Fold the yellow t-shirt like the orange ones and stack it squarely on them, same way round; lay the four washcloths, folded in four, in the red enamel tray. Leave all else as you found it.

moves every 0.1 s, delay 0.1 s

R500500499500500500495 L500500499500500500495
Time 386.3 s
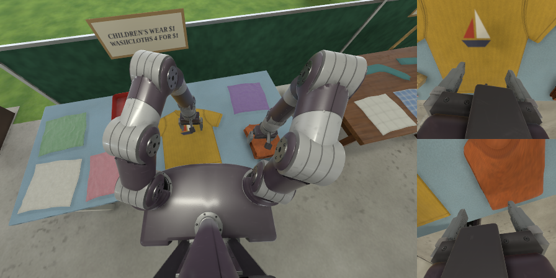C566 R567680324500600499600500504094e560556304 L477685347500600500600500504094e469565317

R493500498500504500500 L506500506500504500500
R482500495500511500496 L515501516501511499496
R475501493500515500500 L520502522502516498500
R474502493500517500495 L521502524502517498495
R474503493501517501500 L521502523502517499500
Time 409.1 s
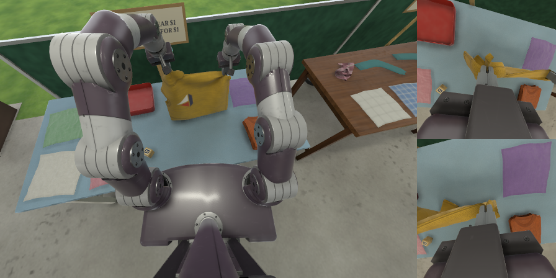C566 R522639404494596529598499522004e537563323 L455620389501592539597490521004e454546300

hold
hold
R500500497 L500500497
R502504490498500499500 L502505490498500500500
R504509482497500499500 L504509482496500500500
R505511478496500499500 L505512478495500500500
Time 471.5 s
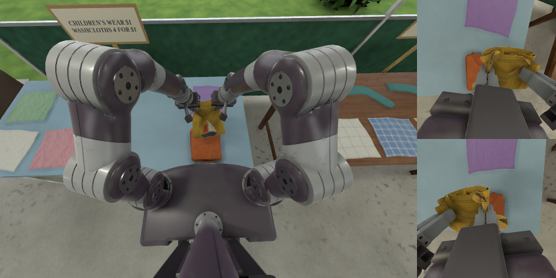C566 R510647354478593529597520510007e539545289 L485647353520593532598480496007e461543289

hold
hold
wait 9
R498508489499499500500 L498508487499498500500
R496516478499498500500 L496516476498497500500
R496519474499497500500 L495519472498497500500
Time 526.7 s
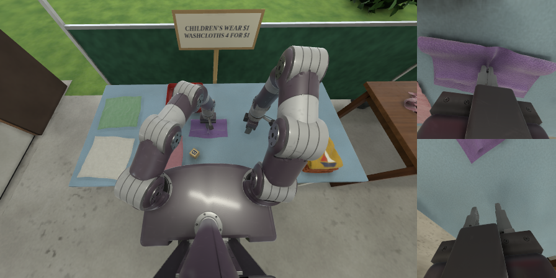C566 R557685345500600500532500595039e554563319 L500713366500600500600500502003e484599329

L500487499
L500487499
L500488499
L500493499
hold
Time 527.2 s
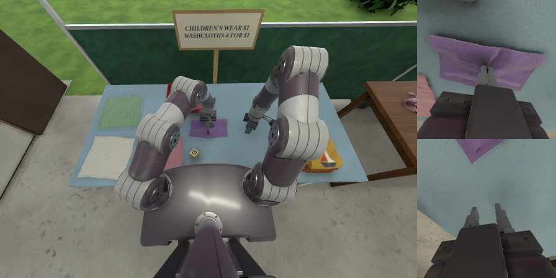C566 R557685345500600500532500595039e554563319 L500706366500600500600500502002e483593328

hold
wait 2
L499502496
L499504493
L500506492
L500507492
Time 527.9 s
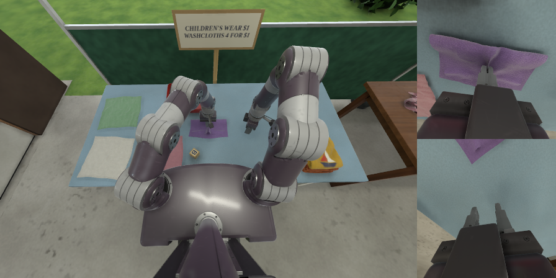C566 R557685345500600500532500595039e554563319 L500707365500600500600500502002e484593328

L500509494
L500510495
L500509497
L500508498500500500518
L499506498
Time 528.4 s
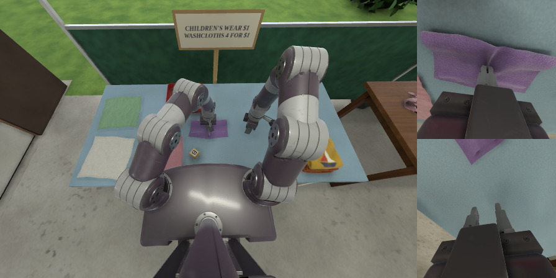C566 R557685345500600500532500595039e554563319 L500711362500600500600500502002e485596328

L499503499500500500517
hold
L500500500500500500511
hold
hold
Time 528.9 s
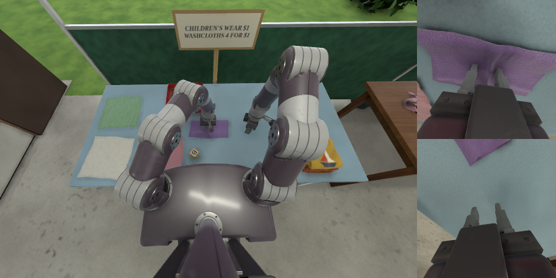C566 R557685345500600500532500595039e554563319 L500713362500600500600500502042e485597328

L500495500
L500489501
L500482502
L499479503500500500503
L499485502
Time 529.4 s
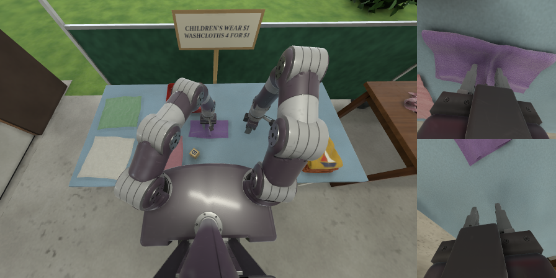C566 R557685345500600500532500595039e554563319 L500709363500600500600500502042e484594328

L500494500
hold
hold
hold
hold
B502503500
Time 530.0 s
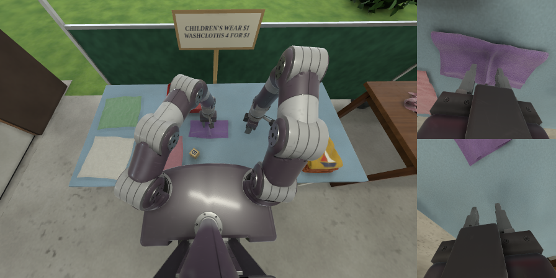C566 R557685345500600500532500595039e554563319 L500705363500600500600500502045e484591327

B507513499
B514527499
B520539498
R496499501 L496501501 B525548498
B526551497
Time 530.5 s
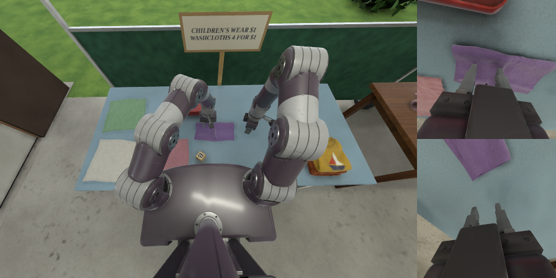C566 R557685345500600500532500595039e556563318 L499705364500600500600500502045e486591326

B526549497
B522542498
B517532499
B510518499
hold
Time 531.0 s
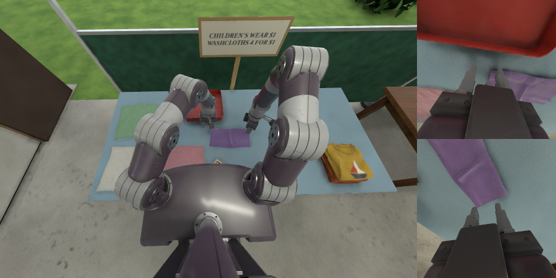C566 R558685345500600500532500595039e556563318 L500705363500600500600500502045e486591326

hold
hold
hold
hold
hold
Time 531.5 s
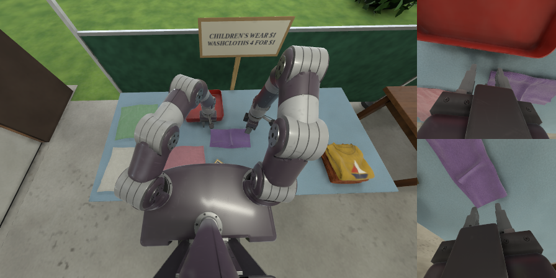C566 R557685345500600500532500595039e554563319 L500705364500600500600500502045e484591327

hold
R499501496501502500500 L502497499500508500500
R498502494501505500500 L503494499500516500500
R497502493501506500500 L504493498500519499500
R497502493501506500503 L505493498500519499500
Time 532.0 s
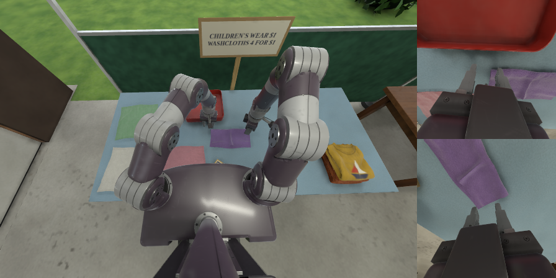C566 R557686344500600501536499593039e554563318 L501703363500600500599500487045e484590327

R497503493501506501500 L505493499499519500500
R497503493501506501500 L505494499499519500500
R497503493501506500500 L504495498500519500500
R496502494501506500500 L505494499500519499500
R496502494501505500500 L505495499500519499500
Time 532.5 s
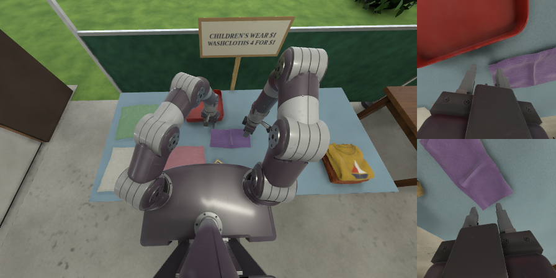C566 R555687340500600503547497588042e553563318 L503700363500600499589499453045e485588326

R497503494501505500500 L506495499500519500500
R496503494501506501500 L506495498500519500500
R496503494501506501500 L506495498499519500500
R496503495501506500500 L505496498499519499500
R496503495501506500500 L506497499500519499500
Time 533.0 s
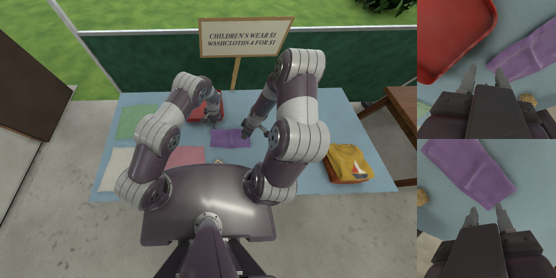C566 R554689338499600505556496583042e552564318 L507697363500600498567498426045e487587325

R496503495501506500500 L506498499500519500500
R496503494501506500500 L506498498500519500500
R495504495501505501500 L506498498500519499500
R495503496501505501500 L507498498499518499500
R495503496501506501500 L507499498499518500500
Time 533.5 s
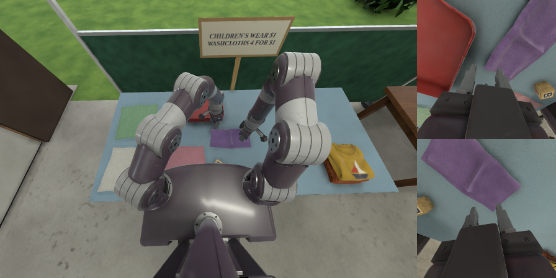C566 R551691335500600507564495576042e551565316 L510696362501600497536497407045e488586324

R495503496501507500500 L506500498500519500500
R495503496501507501500 L507500499500519499500
R495503496501508501500 L507500499500519499500
R494503496501508501500 L508500498500519499500
R494503496501508501500 L509500498500519499500
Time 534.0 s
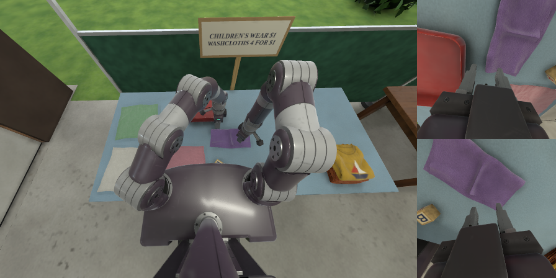C566 R549692334500600508574495567042e549567313 L514696362500600496502496400045e490588323

R494502497501508501500 L509501499500519499500
R494502496501508501500 L508502498500518499500
R493503497501508501500 L509502498499518498500
R493503496501508501500 L509501498499519498500
R493503497501508502500 L509501498500519499500
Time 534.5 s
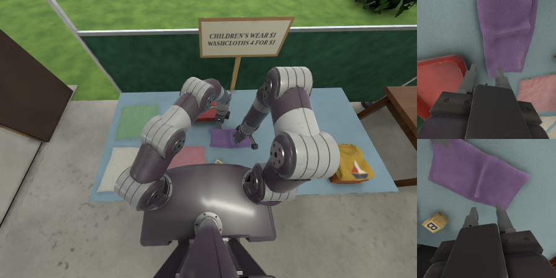C566 R546694332499599510583495555042e547569310 L519697361501600495467496406045e493590323

R493503497502508502500 L509501498500519499500
R493504497502508501500 L510502498500519499500
R493504497501509501500 L510502499500519499500
R493504497501508501500 L509502499500519499500
R493504497501508501500 L509502498500519499500
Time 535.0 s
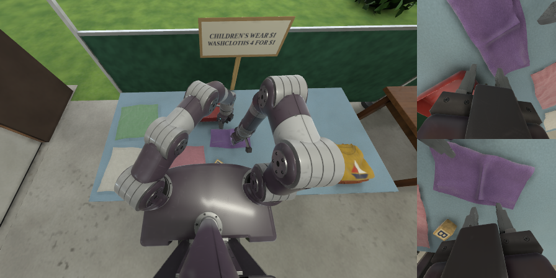C566 R542696331499599513591496541042e544571306 L524698361500600494436496423045e496593322

R493504498501508501500 L509503498500518499500
R493505498501508502500 L508504498499519499500
R494506498501508502500 L508503498499519498500
R494506498501508501500 L508503497500519498500
R495507498501509501500 L508503498500518499500
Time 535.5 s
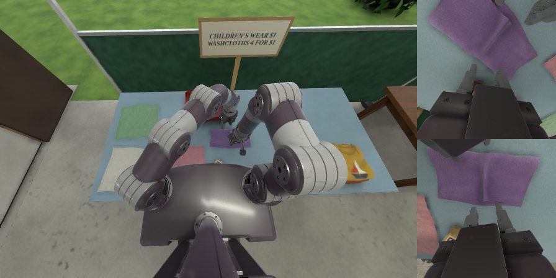C566 R539699330499599515596497527042e542574303 L529699360500600493413497450045e498596322

R495508499501509501500 L507505498500518499500
R495511500501509502500 L507509498500519498500
R495514500501509502500 L507512497500519498500
R496516499501509502500 L506514497500519499500
R497516499501509501500 L506514498501518499500
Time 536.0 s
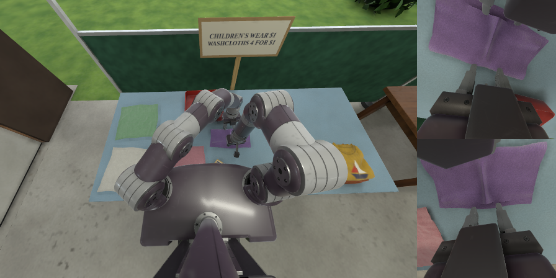C566 R537704330499599516599499510042e540580302 L533703359500600493401499483045e500601321

R497510500501505501500 L504509498501511499500
hold
R499500499
R500500499
hold
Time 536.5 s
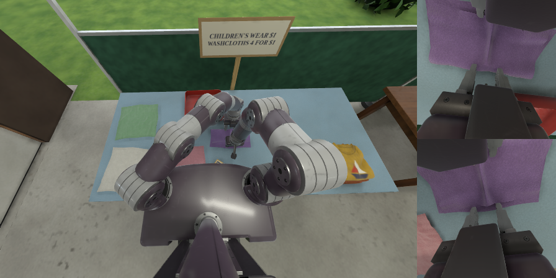C566 R536708330499598517600500504042e540584301 L534707358500600494400500497045e502605321

L500501500
R498504500 L501505499
R496508501 L502509498
R496509501 L502511498
R498507500 L501510498
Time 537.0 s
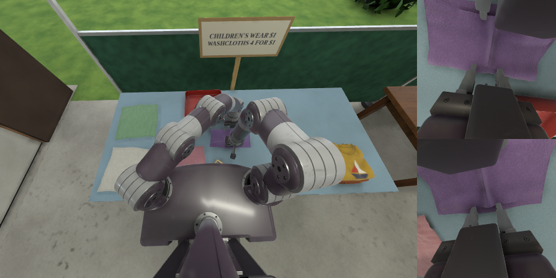C566 R535710330499598517600500504042e539586302 L535709358500600493400500496045e502607320

R499506499 L501508498
R499506499 L500507498
R500505499 L500506499500500500497
R500504500 L500505499500500500496
R500503500
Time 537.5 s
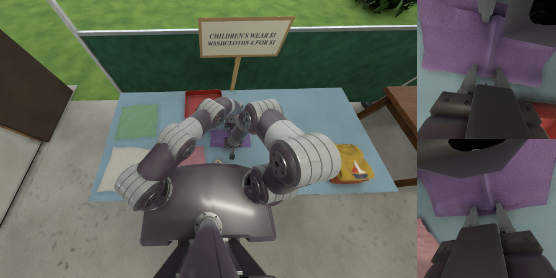C566 R535713330500599517600500504042e538589303 L535713358500600493400500496041e503611320

R500503499501500500503 L499502499500500500503
R500503499501500500503
R500503499500500501500
R500503500500500501497
hold
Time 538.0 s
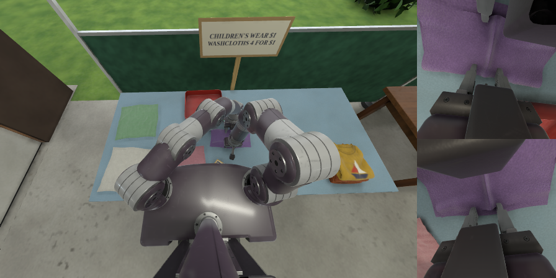C566 R535713330500598518600500504045e538589304 L535713358500600494400500496044e503611321

hold
hold
R499503499500500500496 L500502499500500500493
hold
R499503500
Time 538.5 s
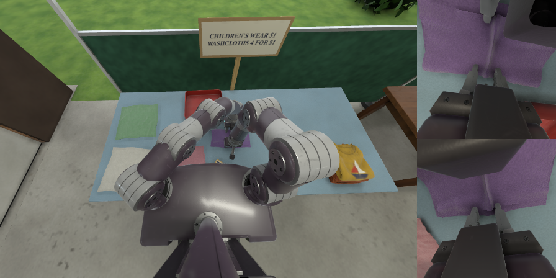C566 R535713330500598518600499504038e538589304 L536713358500600494400500496037e503611321

hold
R499503500500500501494 L499502499499500500496
Re501503500
hold
L499502499
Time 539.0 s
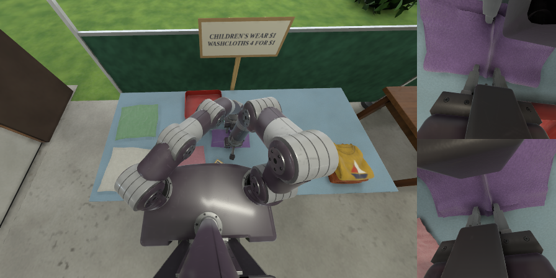C565 R535714330500598518600500504032e538589305 L535714358500600493400500496033e503612321

hold
R499503500500500501495 L499502499500500500494
hold
hold
hold
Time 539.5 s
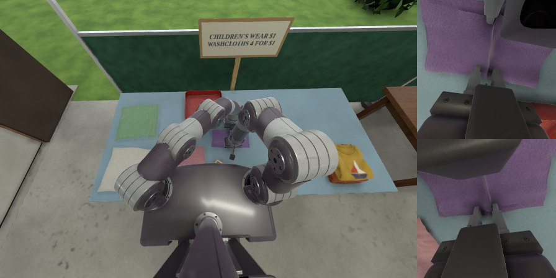C566 R535714330499598518600500504028e538589305 L535714358500600493400500496027e503612321

R499503501500500500495 L499502498500500500495
hold
hold
hold
R499503501500500501495 L499502499499500500495
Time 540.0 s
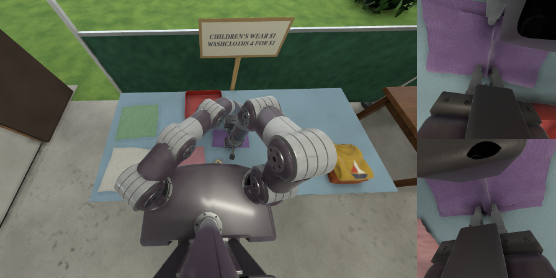C566 R535714330500598517600499504023e538589306 L535714358501600494400500496023e503611321

hold
hold
hold
R499503501500500500494 L500502499500500500494
hold
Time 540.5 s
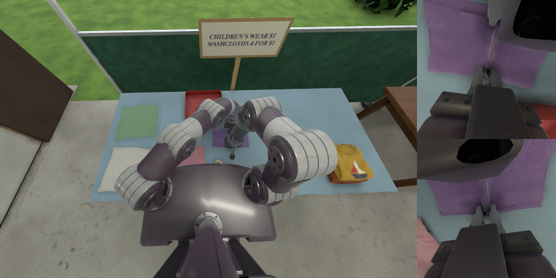C565 R535714331500598517600500504012e538589306 L535714358501600493400500497013e503611321

hold
L499502498
R499503501501500501494 L499502498500500500494
R499503501501500501494 L499502498500500501494
hold
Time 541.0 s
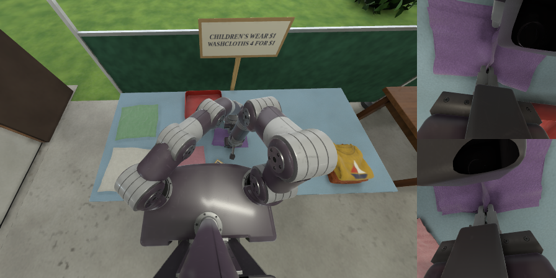C566 R535714331499598518600500504009e538589306 L536714357501600494400500497005e503611320

R499503501500500500500
hold
hold
hold
hold
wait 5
